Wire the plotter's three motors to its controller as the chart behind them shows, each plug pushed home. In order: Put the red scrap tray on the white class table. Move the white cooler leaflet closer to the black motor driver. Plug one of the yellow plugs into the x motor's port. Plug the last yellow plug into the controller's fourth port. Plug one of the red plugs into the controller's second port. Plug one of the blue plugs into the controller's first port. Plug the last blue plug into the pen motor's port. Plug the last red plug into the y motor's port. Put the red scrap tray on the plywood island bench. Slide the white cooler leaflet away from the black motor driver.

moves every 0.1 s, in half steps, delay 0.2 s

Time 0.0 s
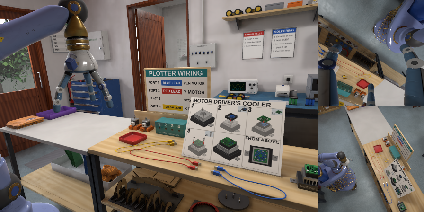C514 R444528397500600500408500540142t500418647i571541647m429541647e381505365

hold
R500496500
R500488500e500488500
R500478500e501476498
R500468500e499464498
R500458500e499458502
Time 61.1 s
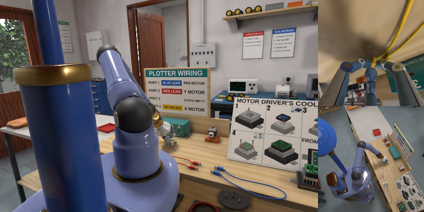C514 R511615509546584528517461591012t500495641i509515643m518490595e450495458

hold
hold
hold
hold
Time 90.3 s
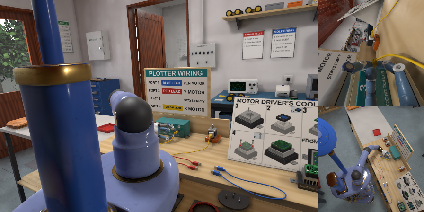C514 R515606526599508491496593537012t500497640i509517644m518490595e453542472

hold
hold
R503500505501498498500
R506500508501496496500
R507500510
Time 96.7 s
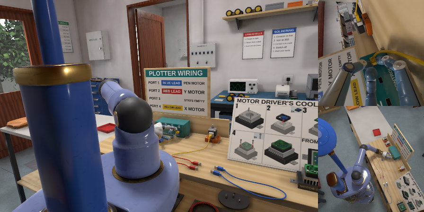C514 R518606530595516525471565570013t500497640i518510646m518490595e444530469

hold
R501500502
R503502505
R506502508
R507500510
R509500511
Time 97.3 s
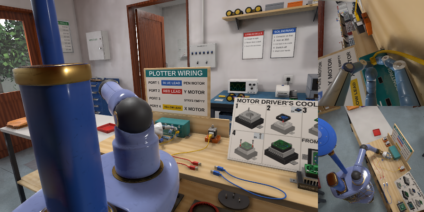C514 R518606530595516525471565570013t500497640i518510646m518490595e444530469

R509500511
hold
hold
hold
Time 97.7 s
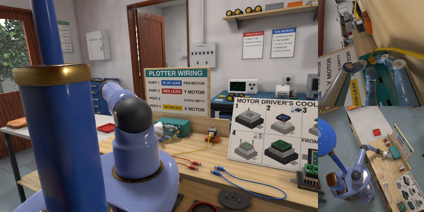C514 R519606532595516525471565570014t500498640i521506646m518490595e445531469

hold
hold
R504504501
R501504496
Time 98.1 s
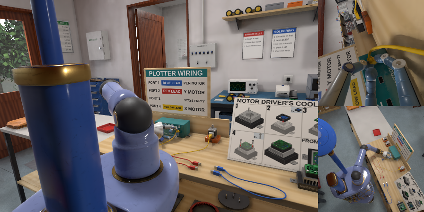C514 R519606532595516525471565570013t500498639i522505645m518490595e445531469

R498502491
R495498488
R490496483
R488496478
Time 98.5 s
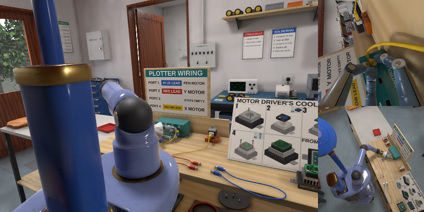C514 R519606530595516525471565570017t500508631i520503645m518490595e444530469

R487496480
R492496485
R496498491
hold
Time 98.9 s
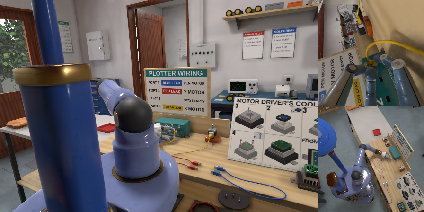C514 R516605526595516526470565570017t500509631i520503645m518490595e441528467

hold
R500500500
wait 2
R497492495503504503500
R494486490510506509500
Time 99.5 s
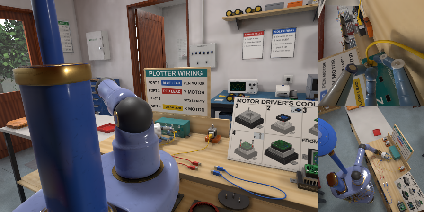C514 R516605526595516525471565570017t500509631i520503645m518490595e441528467

R489482487520512516500
R486480484528518525500
R486486484535524531500
R487492486538526534500
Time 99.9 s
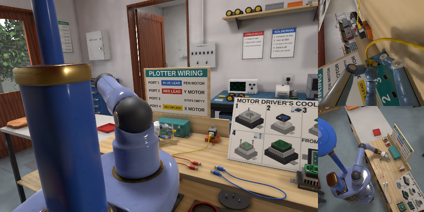C514 R514602523595524520470552580017t500510630i520503645m518490595e442520466

R488498490542528537500
R490502493542528537500
R493506494542528537500
R495506496542526537500
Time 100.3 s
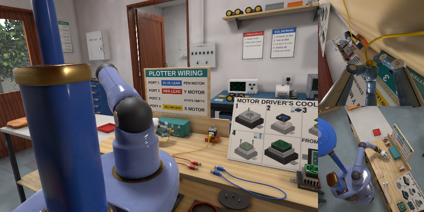C514 R511602520591540512477523595017t500510630i519503645m518490595e444513465

R495506496542526537500
R493508496542526537500
R493508496542526537500
R495506495542528537500
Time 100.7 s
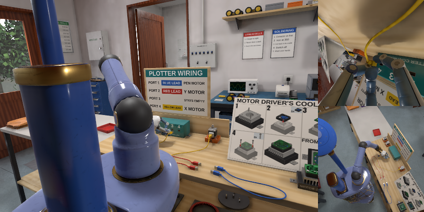C514 R509604520580559511495489599017t500510629i519503645m518490595e449504463

R495506495541528539500
R495508495542526537500
R493510494542526537500
R493510494542526537500
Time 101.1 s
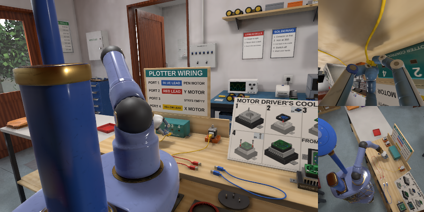C514 R507606519564575517522461590016t500511629i517502644m518490595e453496461

R493508494540524536500
R493510494538522534500
R495514495528516525500
R497518497517510515500
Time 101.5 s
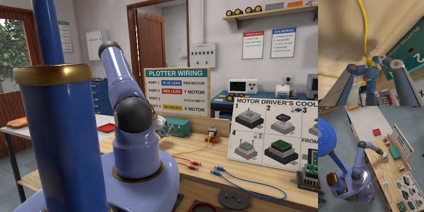C514 R505608518548582530550446568016t500511629i516502644m518490595e452492457

R500520500509506507500
R500520500
R500514500
R498510499
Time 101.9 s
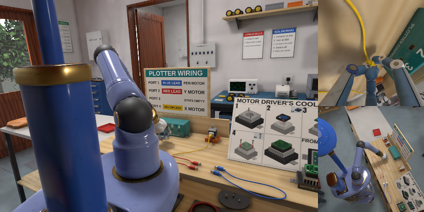C514 R505612518543583536560444558016t500511629i516502644m518490595e447495457

hold
hold
hold
Rt500492508i501502498
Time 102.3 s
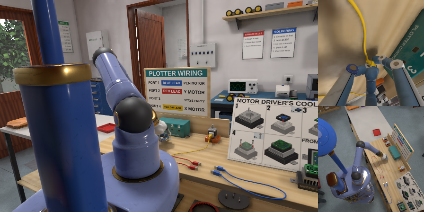C514 R505614518543583536559444558016t500511629i516502644m518490595e446497458

Rt500483511i507504499
Rt500487505i506507498
Rt500489502i506511500
Rt500489502i502506502
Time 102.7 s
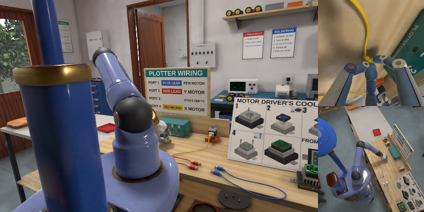C514 R505614518543583536559444558012t500502636i520504643m518490595e446497458

Rt500489501i500501502
Rt500489501i498498502
Rt500489501i498498501
Rt500489501
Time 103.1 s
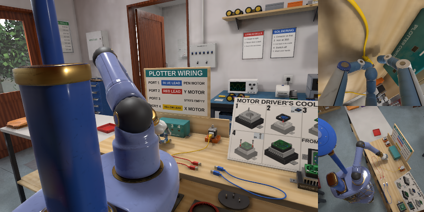C514 R505614518543583536559444558019t500493634i523511645m518490595e446497458

Rt500487502
Rt500485505
Rt500481508
Rt500477510
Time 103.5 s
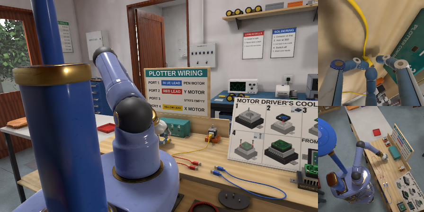C514 R505614518543583536559444558023t500485631i521510646m518490595e446497458

Rt500476512
Rt500482511
Rt500499507
Rt500510503
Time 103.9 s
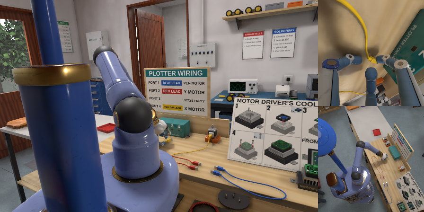C514 R504613518542583536560445558035t500468640i521510646m518490595e447496458

Rt500511502
Rt500508501
R504500501t500505501
R502492501
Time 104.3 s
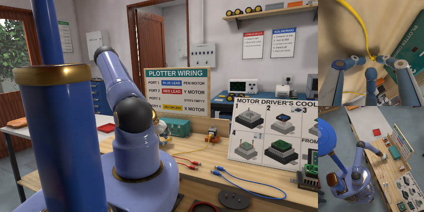C514 R504614518542584535560445558027t500479643i521510646m518490595e447496458

R502480501501498498500
R500470500501494498500i499501500
R498464501499484496500i499501501
R496466505494470490500i499501501
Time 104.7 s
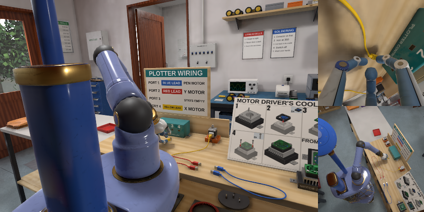C514 R505611518543583536559444559025t500482644i521510646m518490595e447495457

R498470508488458484500i499501501
R495480509478452481500
R495488509472452480500
R497494510470456481500
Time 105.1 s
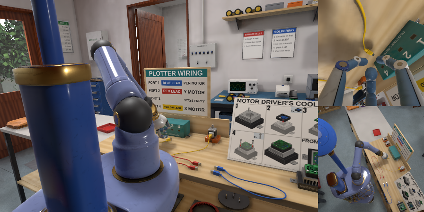C514 R504605519540582541538445574025t500482644i520511647m518490595e446491454

R497496510475466485500
R498498508484478489500
R497502503491490493500
hold
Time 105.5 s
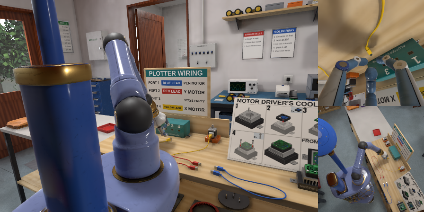C514 R503604521539584537505458591025t500482644i520511647m518490595e460484454

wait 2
Rt500503498
Rt500495499
Rt500493499
Rt500494499
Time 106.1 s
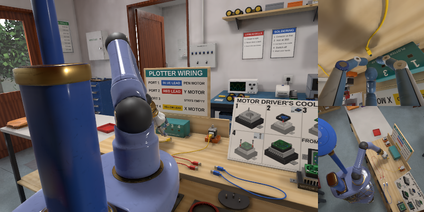C514 R503604521540585536504460591024t500483643i520511647m518490595e461485455

Rt500499498
hold
hold
hold
hold
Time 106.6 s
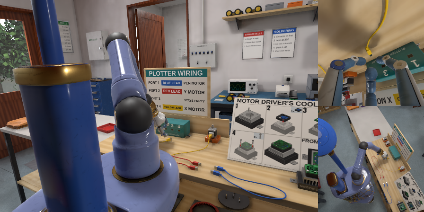C514 R503604521540585536504459591027t500478640i520511647m518490595e461485455

R504504501500490500500
R509512505498480499500
R512524508496466499500
R518530511496460499500e428560519
R514528510498466499500e428568519
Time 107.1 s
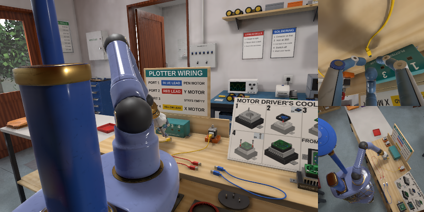C514 R504606522536585539495460592027t500478640i520511647m518490595e459486455

R510524509501478498500
R510520507501488498500
R505514504
R502508501
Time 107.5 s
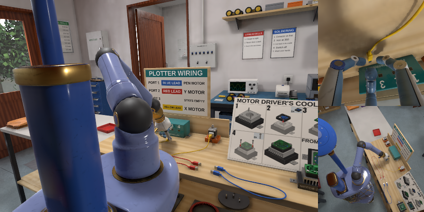C514 R506612524528585544476462589027t500478640i520511647m518490595e448498459

hold
hold
hold
R498504501
R496510505
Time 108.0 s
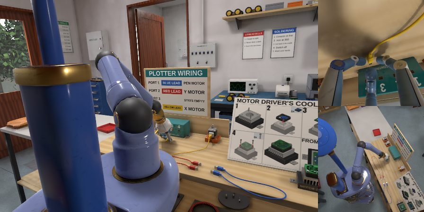C514 R507613524528585545475462589027t500478640i520511647m518490595e447501460

R497508503
hold
hold
R500500500
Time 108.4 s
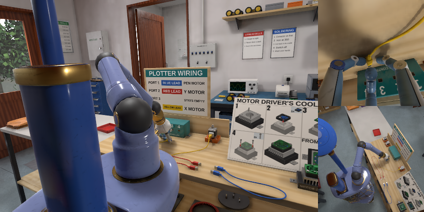C514 R506615525528585545475462589027t500478640i520511647m518490595e447502461

hold
hold
R501500502
hold
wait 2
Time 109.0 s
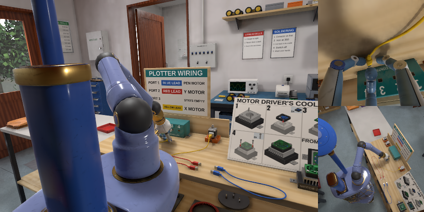C514 R506615525528585545475462589027t500478640i520511647m518490595e447502461

Rt500514500i493496500
Ri485492493
Rt500514499i484491492
Rt500511497i485491491
Rt500517491i487488490
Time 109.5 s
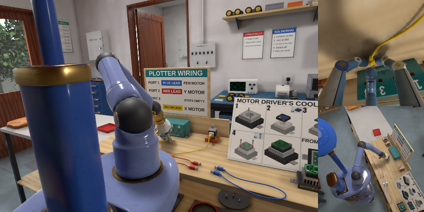C514 R506615525528585545475462589017t500488641i514509646m518490595e447502461

Rt500520489i488486490
Rt500520488
Rt500518489
Rt500515490
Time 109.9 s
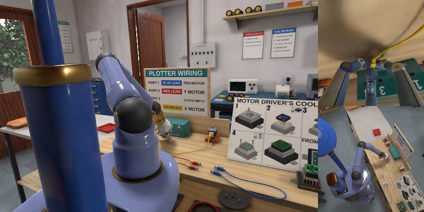C514 R506615525528585545475462589013t500493642i509513644m518490595e447502461

hold
hold
R502490499500502500500
R502484494496504501500
R503480490490510497500
